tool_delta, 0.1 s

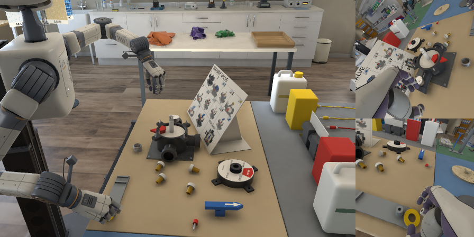R -248 703 686, 5 91 42, 99 1 -16, 30, tips 16 16 107, 16 78 107, 6 44 74, -10 40 66, -21 39 59. L -123 529 1280, 0 100 0, -72 0 70, 35, tips 15 -22 124, 23 -71 125, 7 -72 125, -10 -40 66, -21 -40 59. Base. Camera 1552, -1 47 88, 100 2 0

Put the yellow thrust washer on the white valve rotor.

R499500503500500500501t500500500i500500500m500499500r500501500l500500500 L500500500500500500500t500500500i500499501m500500500r500500500l500500500 B500500500
